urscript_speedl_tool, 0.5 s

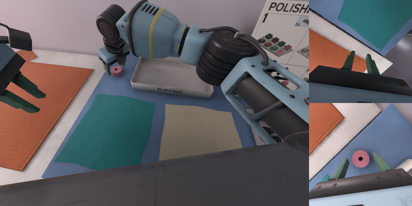R -178 333 412, -29 93 24, 64 0 77, 73. L -299 227 154, 0 100 0, 18 0 -98, 34. Base. Camera 367, 0 84 55, 100 0 0

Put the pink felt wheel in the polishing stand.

speedl(in_tool([-0.011, 0.000, 0.021, -0.01, 0.01, 0.00]), a=5) # right
rq_move(160) # right
speedl(in_tool([0.000, 0.000, 0.000, 0.00, 0.00, 0.00]), a=5) # left
rq_move(177) # left
set_base([0.000, 0.000, 0.000])
